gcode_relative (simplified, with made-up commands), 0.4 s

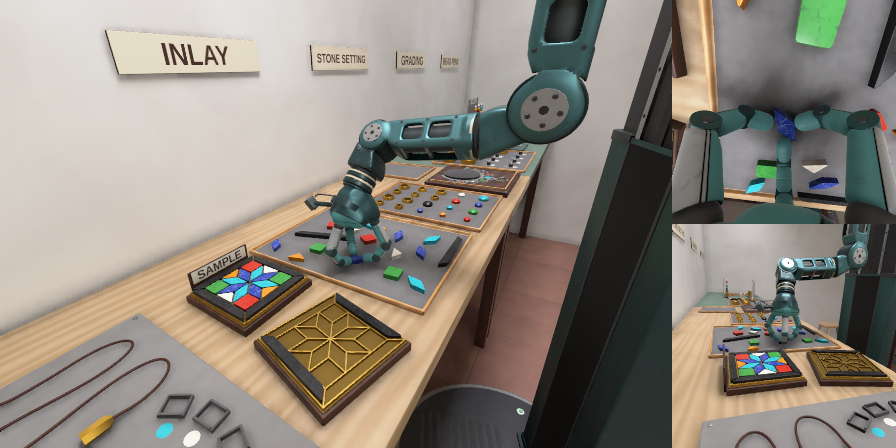R 356 -22 9, 0 0 -100, -58 -82 0, 28, tips 0 -22 137, 20 11 136, -19 11 136. Base. Camera 226 534 352, 27 -87 -41, -96 -27 -5

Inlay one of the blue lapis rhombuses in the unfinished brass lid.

G91 G1 X0.0 Y0.0 Z0.0 A0.0 B0.0 C0.0 S16.0
M100 (thumb) 0.0 4.9 0.1
M100 (index) -4.4 -2.5 0.0
M100 (middle) 4.4 -3.0 0.1
